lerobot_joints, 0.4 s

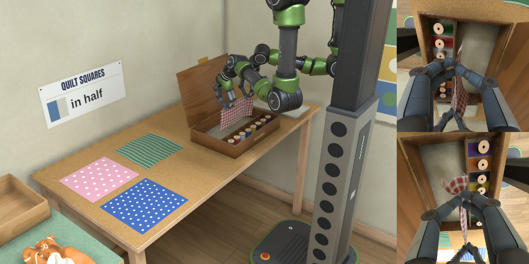R joints -28 -11 114 -19 -67 -150, 426 -76 201, 0 0 -100, -100 0 0, 0, tips 0 -10 147, 12 4 147, -12 4 148. L joints -24 -10 113 -16 -66 -155, 442 94 202, 0 0 -100, 100 0 0, 0, tips 0 -5 141, 12 -21 145, -12 -20 145. Torso joints 839. Base. Camera -568 1425 965, 58 -66 -48, -76 -65 -4
{"right_j1.pos": -27.9, "right_j2.pos": -10.7, "right_j3.pos": 113.6, "right_j4.pos": -19.0, "right_j5.pos": -67.3, "right_j6.pos": -150.5, "right_grip.pos": 0, "right_thumb_x.pos": 0.0, "right_thumb_y.pos": -10.2, "right_thumb_z.pos": 146.7, "right_index_x.pos": 11.5, "right_index_y.pos": 4.4, "right_index_z.pos": 147.4, "right_middle_x.pos": -11.5, "right_middle_y.pos": 3.8, "right_middle_z.pos": 147.6, "left_j1.pos": -23.6, "left_j2.pos": -9.6, "left_j3.pos": 112.8, "left_j4.pos": -16.2, "left_j5.pos": -66.4, "left_j6.pos": -154.9, "left_grip.pos": 0, "left_thumb_x.pos": 0.0, "left_thumb_y.pos": -5.2, "left_thumb_z.pos": 140.9, "left_index_x.pos": 11.5, "left_index_y.pos": -21.1, "left_index_z.pos": 144.6, "left_middle_x.pos": -11.5, "left_middle_y.pos": -19.9, "left_middle_z.pos": 144.9, "t1.pos": 838.9, "forward.pos": 0.0, "left.pos": 0.0, "turn_left.pos": 0.0}

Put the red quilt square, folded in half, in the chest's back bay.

{"right_j1.pos": -25.8, "right_j2.pos": -8.6, "right_j3.pos": 110.2, "right_j4.pos": -19.7, "right_j5.pos": -62.3, "right_j6.pos": -151.3, "right_grip.pos": 0, "right_thumb_x.pos": 0.0, "right_thumb_y.pos": 24.0, "right_thumb_z.pos": 124.3, "right_index_x.pos": 11.5, "right_index_y.pos": -21.7, "right_index_z.pos": 131.7, "right_middle_x.pos": -11.5, "right_middle_y.pos": -23.3, "right_middle_z.pos": 131.0, "left_j1.pos": -22.9, "left_j2.pos": -7.0, "left_j3.pos": 108.6, "left_j4.pos": -17.6, "left_j5.pos": -61.5, "left_j6.pos": -154.4, "left_grip.pos": 0, "left_thumb_x.pos": 0.0, "left_thumb_y.pos": -24.7, "left_thumb_z.pos": 126.3, "left_index_x.pos": 11.5, "left_index_y.pos": -2.1, "left_index_z.pos": 137.6, "left_middle_x.pos": -11.5, "left_middle_y.pos": -1.6, "left_middle_z.pos": 138.0, "t1.pos": 838.9, "forward.pos": 0.0, "left.pos": 0.1, "turn_left.pos": 0.0}
